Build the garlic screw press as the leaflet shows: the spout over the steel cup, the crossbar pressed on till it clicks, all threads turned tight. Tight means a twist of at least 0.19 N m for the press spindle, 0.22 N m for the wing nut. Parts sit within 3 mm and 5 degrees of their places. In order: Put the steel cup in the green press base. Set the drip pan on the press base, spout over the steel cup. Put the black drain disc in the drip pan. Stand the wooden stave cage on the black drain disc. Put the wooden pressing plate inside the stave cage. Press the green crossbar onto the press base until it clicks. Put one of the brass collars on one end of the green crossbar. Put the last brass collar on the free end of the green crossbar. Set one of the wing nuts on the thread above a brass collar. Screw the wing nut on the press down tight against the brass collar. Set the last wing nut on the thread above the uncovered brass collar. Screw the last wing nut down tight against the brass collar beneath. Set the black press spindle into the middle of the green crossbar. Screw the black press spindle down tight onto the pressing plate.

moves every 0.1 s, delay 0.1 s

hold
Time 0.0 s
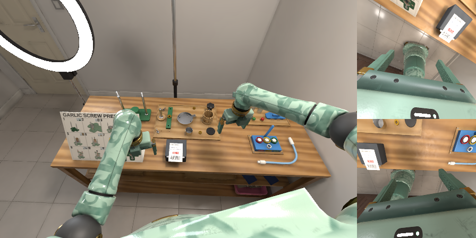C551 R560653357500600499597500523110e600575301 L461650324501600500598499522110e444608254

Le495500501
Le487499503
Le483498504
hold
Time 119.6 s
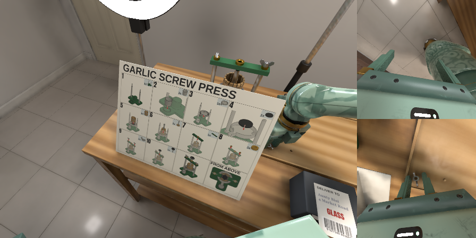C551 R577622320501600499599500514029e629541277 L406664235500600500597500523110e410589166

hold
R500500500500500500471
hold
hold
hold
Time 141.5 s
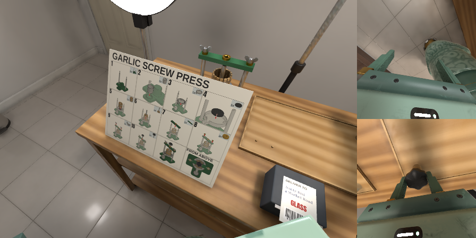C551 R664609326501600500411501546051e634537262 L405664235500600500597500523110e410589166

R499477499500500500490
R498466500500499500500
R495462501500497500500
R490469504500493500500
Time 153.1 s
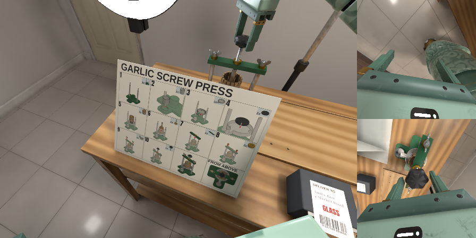C551 R548559372501600501460500592066e588528315 L406664235500600500597500523110e410589166

R500499500500443499500e498507501
R500499500500442499500e500500500
R500499499500443500500e501498500
R500500499499444500500e500500500
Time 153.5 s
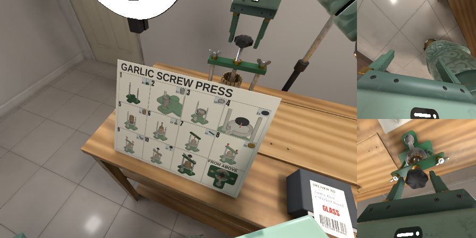C551 R548559372501600501405500531066e587529315 L406664235500600500597500523110e410589166

R500499500500443499500e499500500
R500500500500443499500e500498500
R500499499500443500500e500499501
R501499500500443500500e501500500
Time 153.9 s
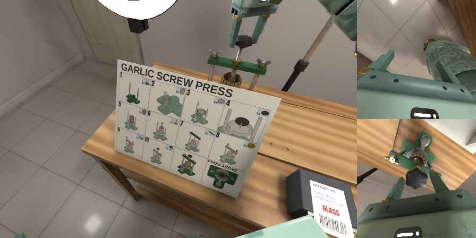C551 R548559372501600500413501451066e587529316 L406664235500600500597500523110e410589166

R500499500500447499500
R500500499500467499500
R500500499500487500500
hold
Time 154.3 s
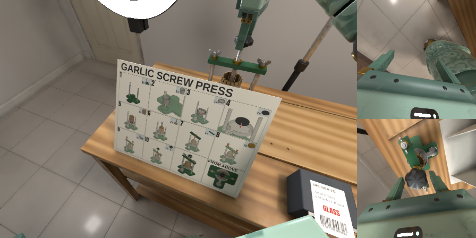C551 R548559372501600501448501415066e587530316 L406664235500600500597500523110e410589166

hold
R499500500500506500460
R499500500500514500460
R500500500500530500460
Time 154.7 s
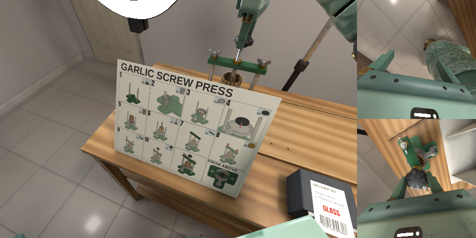C551 R548559372501600501441501420050e587529316 L406664235500600500597500523110e410589166

R500500500500546501490
R500500500500553501490
R500500500500555501490
R500500500500555501500
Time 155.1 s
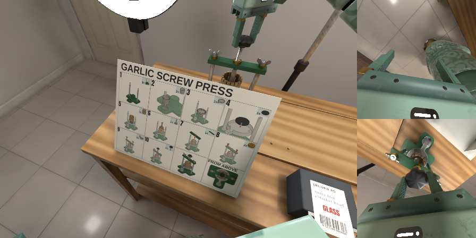C551 R548559372501600500401501489050e588524315 L406664235500600500597500523110e410589166

R500500500500555501500
R500500500501555501500
R500500500501555501500e503487495
R500500500501555501500
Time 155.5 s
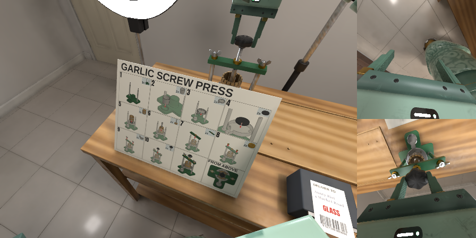C551 R548559372501600500417501556050e588519313 L406664235500600500597500523110e410589166

R500500500501555501500
R500501500501555501500
R500501500502556501500
R501501500502556501500e502486494
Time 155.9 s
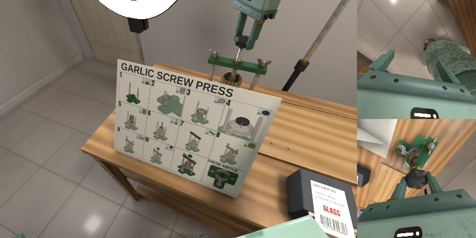C551 R548559372501600499483501599050e587514312 L406664235500600500597500523110e410589166

R501501500502555501500
R501501499502555501500
R501501499502555500500
R501501499501555500500e500494498
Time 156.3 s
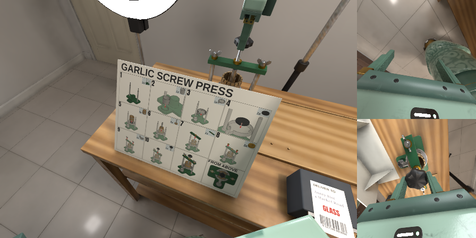C551 R548560372500600500567500574050e587509310 L406664235500600500597500523110e410589166

R501501499501555499500e500499500
R501501499501555499500
R501501499501554500500e501499500
R501501499500555500500e501501500
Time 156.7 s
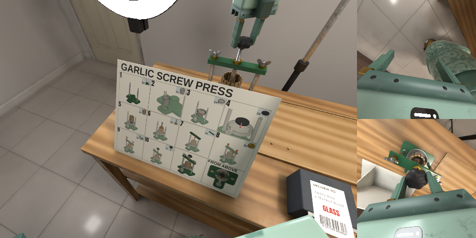C551 R548560372500600500599500512050e587508310 L406664235500600500597500523110e410589166

R501501499500555500500e501504502
R500501499500555500500e501503501
R500501499500554500500e500500500
R500501499500556500500e500500500
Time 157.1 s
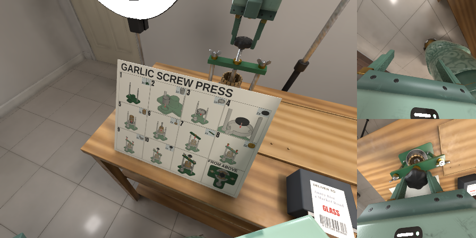C551 R548560372500600500578500437050e587509310 L406664235500600500597500523110e410589166

R500501499500551500500
R500500499500532500500
R500500499500512500500
hold
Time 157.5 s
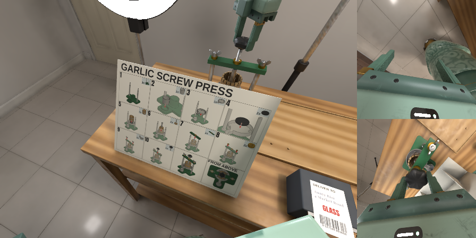C551 R548560372501600500538500408050e586507310 L406664235500600500597500523110e410589166

hold
R500500499500482500516
R500500499500464500500
R500500499500452500500
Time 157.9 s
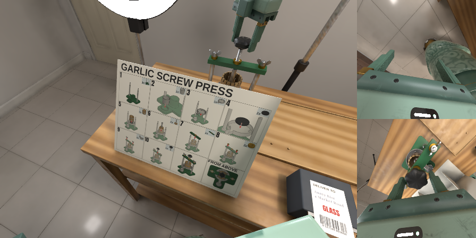C551 R548560372500600500567500426066e587509310 L406664235500600500597500523110e410589166

R500500500500447499500
R500500500500444499500
R500499500500443500500
R501499500500443500500
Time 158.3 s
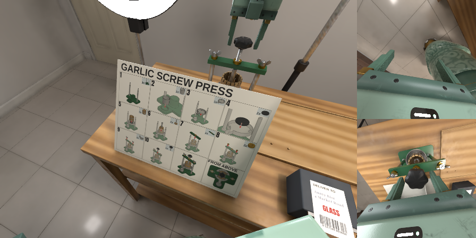C551 R548560372500600500599500488066e588515312 L406664235500600500597500523110e410589166

R501500500500443499500
R500500499500443499500
R500499499500443499500
R500499500500443499500
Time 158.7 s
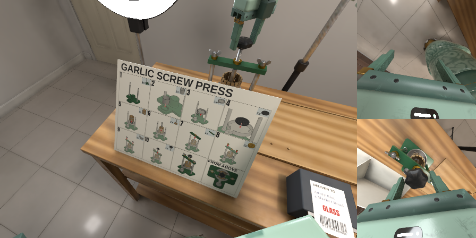C551 R548560372500600501575499566066e589520313 L406664235500600500597500523110e410589166

R500500500500443499500
R499500500500444500500
R500500499500444500500
R500500499500443499500
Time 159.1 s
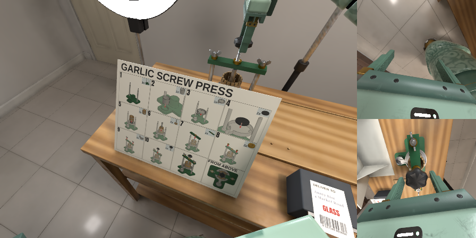C551 R548560372500600501502499600066e589526314 L406664235500600500597500523110e410589166

R500499500500443499500
R500499500500443499500
R501500500500443499500e498506502
R501500500500442499500e499501501
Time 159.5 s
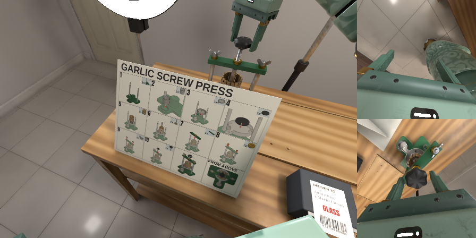C551 R548560372500600500420500561066e587530315 L406664235500600500597500523110e410589166

R500499500500443499500e500501499
R499499499500443499500e500499500
R500500499500443499500e500501500
R500500500500443500500e501501500
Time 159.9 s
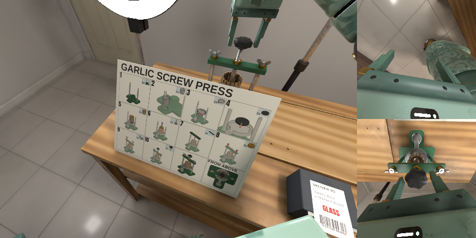C551 R548560372501600501400501492066e587530316 L406664235500600500597500523110e410589166

R500499500500443500500e500500500
R500500500500443499500e500500500
R500499499500447499500
R500500499499466500500e500501500
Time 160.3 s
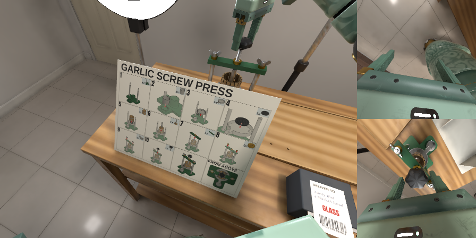C551 R548560372501600501443501418066e587530316 L406664235500600500597500523110e410589166

hold
R501499500500498500500
hold
hold
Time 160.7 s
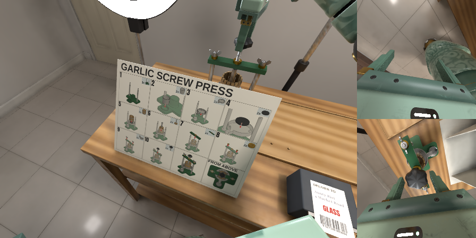C551 R548560372501600500447501415066e587530316 L406664235500600500597500523110e410589166

R500500500500506500460
R500500499500514500460
R500499499500531500460
R501500500500546500490
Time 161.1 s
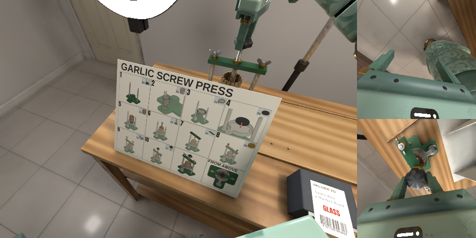C551 R548560372501600500423500436051e587528315 L406664235500600500597500523110e410589166

R501500500501554501490
R501500500501555501490
R500500500500556501500
R500500500500555501500
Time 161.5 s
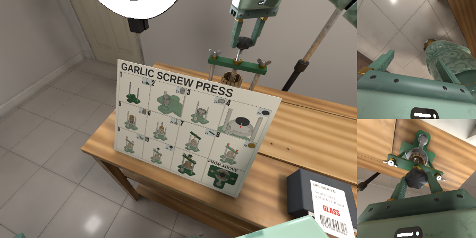C551 R548561372501600501401501511051e588523314 L406664235500600500597500523110e410589166

R500500500500556501500
R500500500500555501500
R500500500501554501500
R500500500501555501500
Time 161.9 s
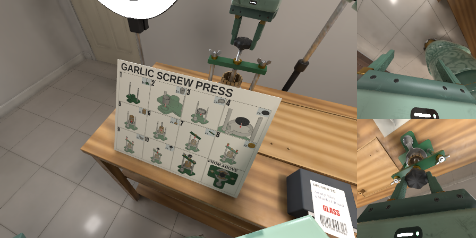C551 R548561372501600500431501572051e588519313 L406664235500600500597500523110e410589166

R500500500501556501500
R500500500501555501500e501486494
R500500500502555501500
R500500500502554501500
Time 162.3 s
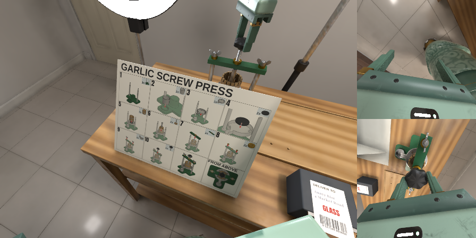C551 R548561372501600499515501599051e588513312 L405664235500600500597500523110e410590166

R500500500502555500500
R500500500502555500500
R500500500501555500500
R500500500501556500500e500497499
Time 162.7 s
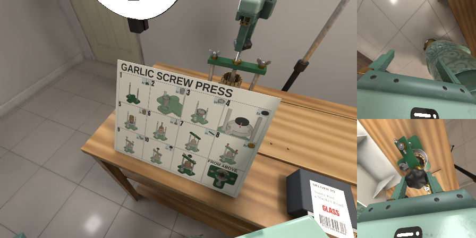C551 R548561372500600500582500558051e587509311 L406664235500600500597500523110e410590166

R500500500501555500500
R500500500501555500500e501500500
R500500500501555499500e501502500
R500500500500555500500e501502500
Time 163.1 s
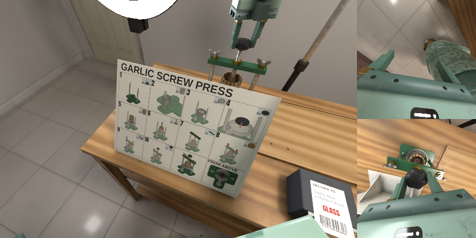C551 R548561372500600500600500491051e587509310 L406664235500600500597500523110e410589166

R500500500500555500500e500500500
R500500500500556500500e500499499
R501500500500555500500e500499499
R501500500500551500500e500500500
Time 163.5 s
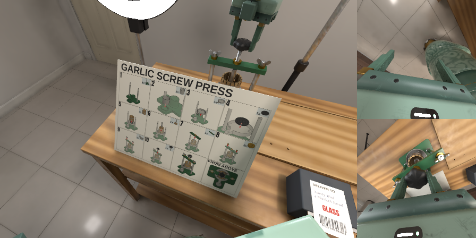C551 R548561372500600500555500417051e587509310 L406664235500600500597500523110e410589166

R500500500500533500500
R500500500500513500500
hold
hold
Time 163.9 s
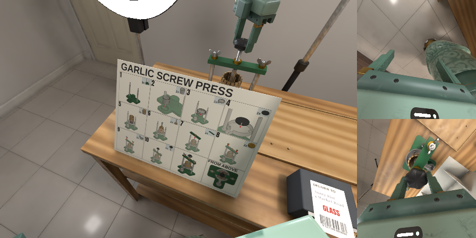C551 R548561372500600500537500407051e587509310 L406664235500600500597500523110e410589166

R501500500500483500515
R501500500500464500500
R500500500500451500500
R500500499500447499500
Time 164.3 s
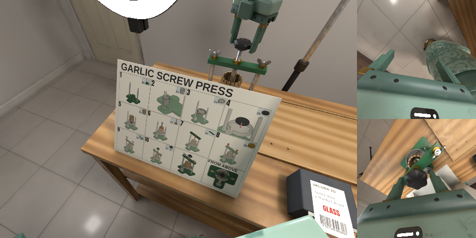C551 R548562372500600500573500431066e588512311 L405664235500600500597500523110e410589166

R500499499500444499500
R500499500500443500500
R500500500500443500500
R500500500500443499500
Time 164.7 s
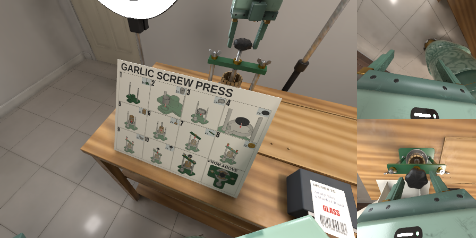C551 R548562372500600500600500508066e589517312 L406664235500600500597500523110e410589166

R500500499500443499500
R500499499500444499500
R500500500500444499500
R500500500500443500500
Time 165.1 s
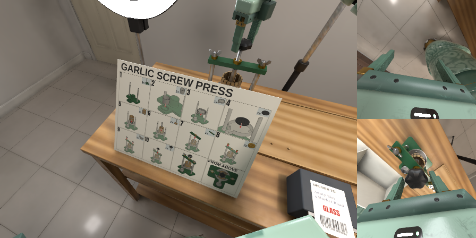C551 R548561372501600501562499579066e589522314 L406664235500600500597500523110e410589166

R500500500500443500500
R500499500500443499500
R500499499500443499500
R500500499500442499500
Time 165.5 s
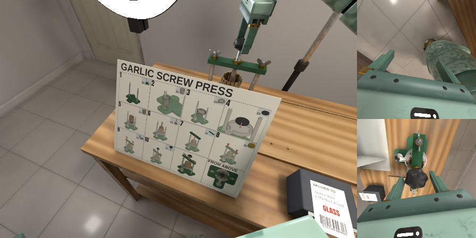C551 R548561372500600500482500598066e588528315 L406664235500600500597500523110e410589166

R500500500500443499500
R500500500500443499500e497507502
R500500499500443499500e499503501
R500499499500443499500e500500500
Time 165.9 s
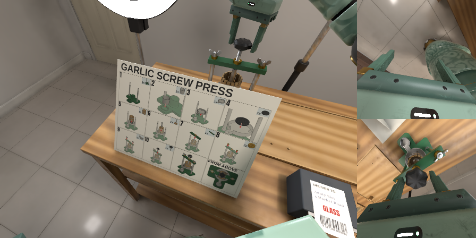C551 R548562372501600501416500554066e587531316 L406664235500600500597500523110e410589166

R500499500500443500500e500498500
R500499500500444500500e500498501
R500500500500442499500e500499500
R500500499500443499500
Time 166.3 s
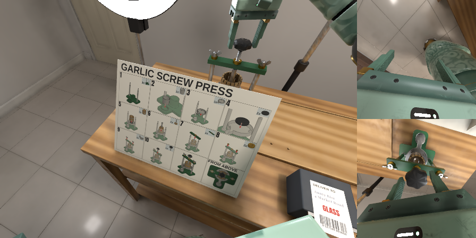C551 R548562372501600501407501463066e587531316 L406664235500600500597500523110e410590166

R500499499500443500500e500499501
R500500499499447500500e501499499
R500499500500465500500
R500499500
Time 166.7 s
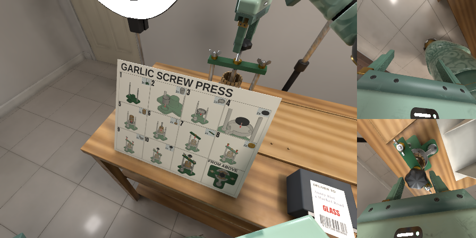C551 R548562372500600500444500417066e587531316 L406664235500600500597500523110e410589166

hold
hold
R500500500500506500460
R500500499500514500460
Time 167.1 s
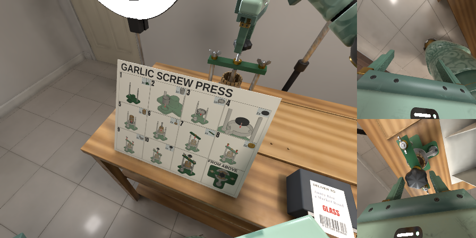C551 R548562372500600501443501418060e587531316 L406664235500600500597500523110e410589166

R500500499500530500460
R501500500500546500490
R500500499500554500490
R500500499500556501490
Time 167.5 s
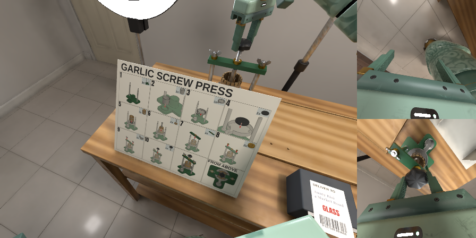C551 R548562372501600500407501463051e588527315 L406664235500600500597500523110e410589166

R500500499500555501500
R500500499500555501500
R500500499501555501500
R500500499501555501500
